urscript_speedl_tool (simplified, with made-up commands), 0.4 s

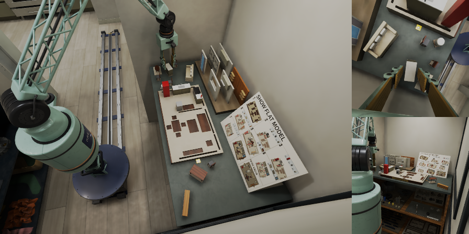R -64 866 1008, 0 100 0, -89 0 -45, 54. Base. Camera 949, -1 84 54, 100 1 0

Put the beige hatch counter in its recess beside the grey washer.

speedl(in_tool([-0.003, 0.002, 0.052, 0.00, 0.00, 0.00]), a=5)
rq_move(176)
set_base([0.000, 0.000, 0.000])
